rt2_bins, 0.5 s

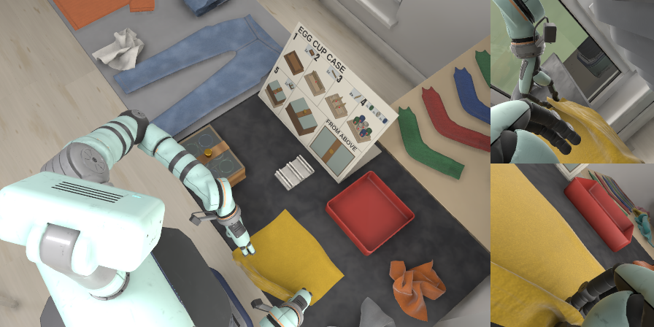R 326 -180 15, 2 0 -100, 99 12 2, 0, tips 14 36 102, 18 48 105, 3 48 104. L 277 31 82, 0 0 -100, -12 99 0, 44, tips 12 -11 104, 18 -67 105, 3 -68 105. Base. Camera 122 -228 1228, 24 36 -90, 82 -57 0

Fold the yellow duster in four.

0 123 127 128 128 128 128 186 127 114 130 128 139 129 128 135 129 128 128 128 128 128 128 117 128 128 128 128 128 128 128 128 128 128 128 128
